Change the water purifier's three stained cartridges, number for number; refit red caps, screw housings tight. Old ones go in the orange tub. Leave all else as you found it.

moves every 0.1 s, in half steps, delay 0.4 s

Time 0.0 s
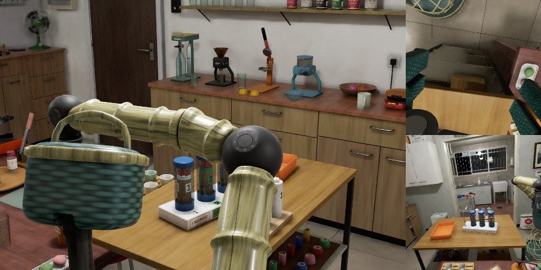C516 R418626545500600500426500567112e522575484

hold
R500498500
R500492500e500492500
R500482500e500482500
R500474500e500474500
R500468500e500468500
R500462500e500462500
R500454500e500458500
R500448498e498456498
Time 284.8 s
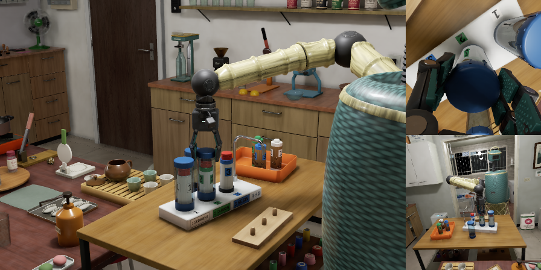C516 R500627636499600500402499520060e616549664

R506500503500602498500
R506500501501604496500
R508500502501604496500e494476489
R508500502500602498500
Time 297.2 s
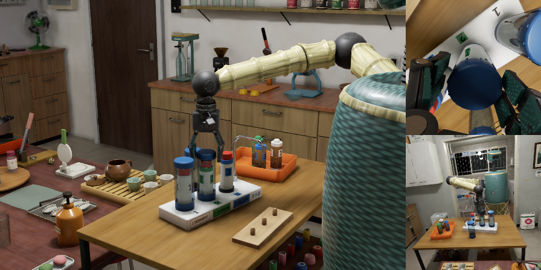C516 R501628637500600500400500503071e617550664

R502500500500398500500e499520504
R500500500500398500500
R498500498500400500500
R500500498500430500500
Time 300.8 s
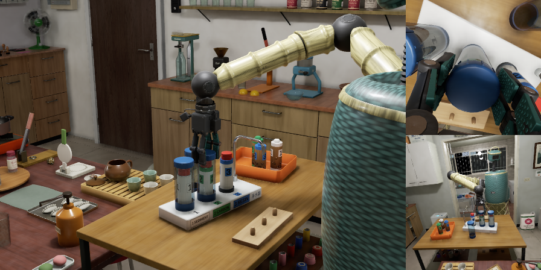C516 R500628637499600501567500574060e614535658

R505500497500600500500
R500498500500466500500
R500498502500428500500
hold
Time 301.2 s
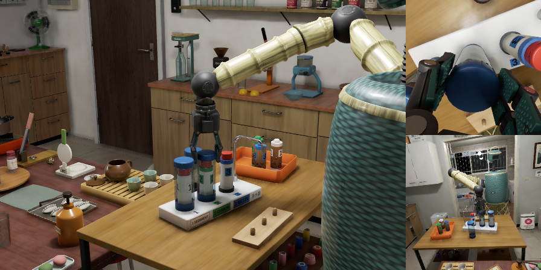C516 R500629637500600500600500504060e612528655

hold
hold
R502498502500508500500
R502498502500518500500
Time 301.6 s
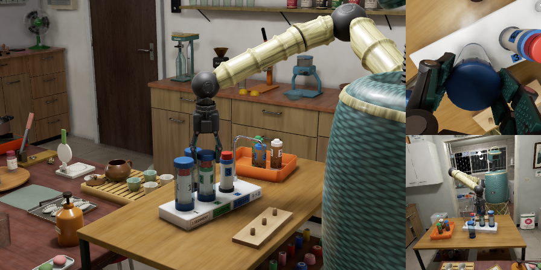C516 R500629637499600500600501509059e612527654

R502498502500524500500
R500498502500524500500
R500498502500524500500
R502498502500526500500
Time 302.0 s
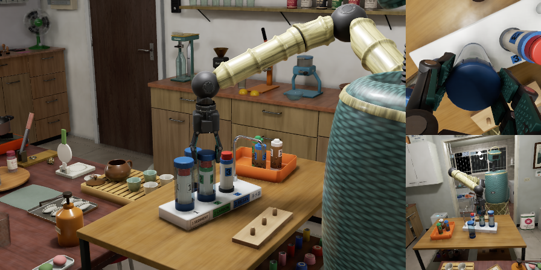C516 R500629637499600500600501506059e612527654

R501498504500526500500
R499498504500526500500
R499498504500526500500
R500498502500526500500
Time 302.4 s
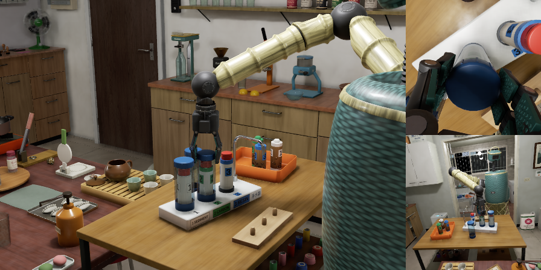C516 R500629637499600500599501489059e611526653

R502498502500530500500
R500500500500494500500
hold
hold
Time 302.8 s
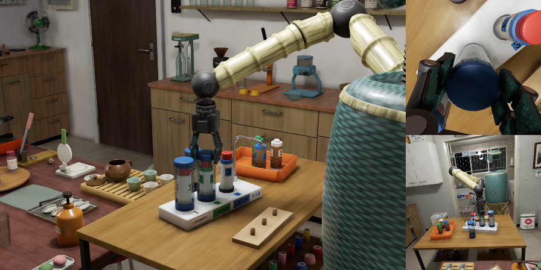C516 R500629637499600500597501474060e610524652

hold
hold
R500500500500504500500
R500500500500510500513
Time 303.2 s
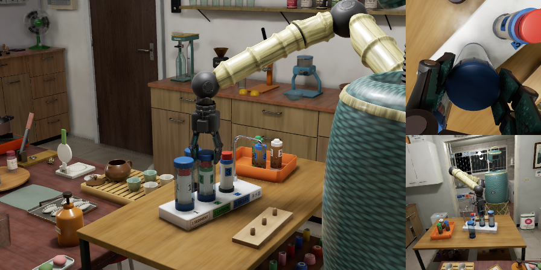C516 R500629637499600500597501474060e610524652

hold
hold
R500500500500502500500
R500496500
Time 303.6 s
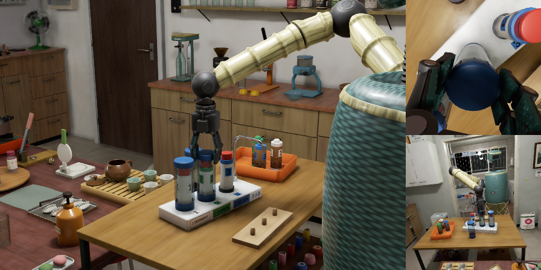C516 R500629637499600500596501473060e610524652

R498476498
R498456498500498498506
R500444500500492498500
R499442504500480500500
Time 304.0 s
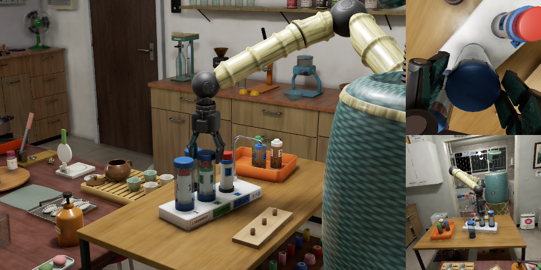C516 R501629637499600500595500469073e610523652

R495456513500450500500
R491476525500420500500
R487492534500406500500
R486500538500406500500
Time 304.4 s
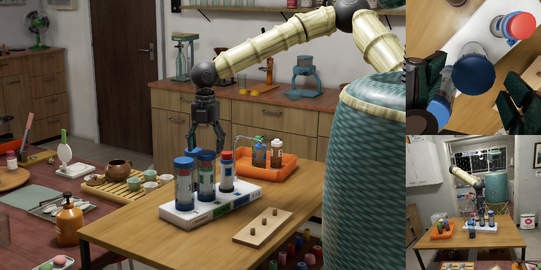C516 R500619637500600500597500474079e612520650

R487504536500404500500
R487504534500404500500
R487506536500406500500
R489508537500404500500
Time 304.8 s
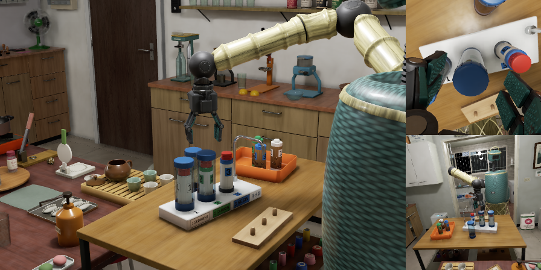C516 R498614643500600500595500533079e614524653

R487510534500404500500
R487508534500404500500e495544515
R487508534500404502500
R487510534500406502500
